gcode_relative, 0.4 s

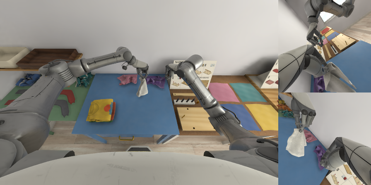R 644 -210 1064, 0 9 -100, 92 40 4, 0, tips 17 41 133, 20 54 135, 7 47 74, -11 45 65. L 649 -33 1064, -1 -15 -99, -3 99 -15, 0, tips 17 -42 134, 18 -60 135, 7 -48 68, -11 -47 60. Base. Head 0 54. Camera 131 3 1577, 58 0 -81, 0 -100 0

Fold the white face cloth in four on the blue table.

T1 G91 G1 X-0.7 Y-2.5 Z-0.1 A0.1 B0.0 C0.0 S0.0
T1 M100 (index) 0.4 1.2 0.1
T2 G91 G1 X-0.7 Y-2.5 Z0.3
T2 M100 (thumb) 0.0 -0.9 0.0
M100 (base) -0.1 -0.4 0.0
